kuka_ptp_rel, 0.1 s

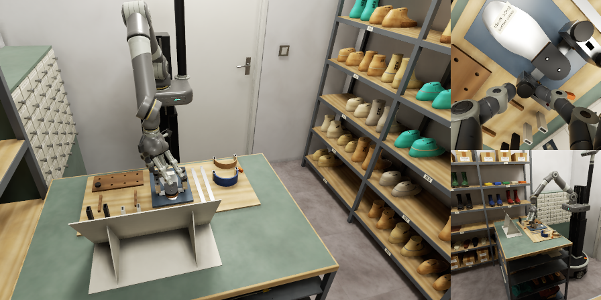R joints 16 38 12 102 -23 48 -48, 611 -63 128, 1 0 -100, 79 61 0, 28, tips 0 -27 176, 30 122 159, 0 25 178, -30 122 160. Torso joints 863. Base. Camera 1594 -71 858, -80 25 -55, 27 96 4

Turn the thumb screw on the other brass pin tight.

GRIP(19.0)
SET_middle({middle_x 0.0, middle_y -1.9, middle_z 0.0})
